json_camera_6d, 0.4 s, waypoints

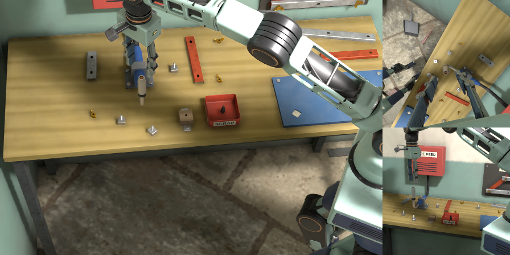R -133 -168 1683, -4 56 83, -80 -51 31, 55. Camera 2342, 4 -56 -83
{"arm": {"position": [-0.133, -0.168, 1.683], "rotation": [-0.593, 0.653, -0.470, -0.804, -0.510, 0.307], "gripper": 0.055}}

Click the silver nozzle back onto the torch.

{"done": true}
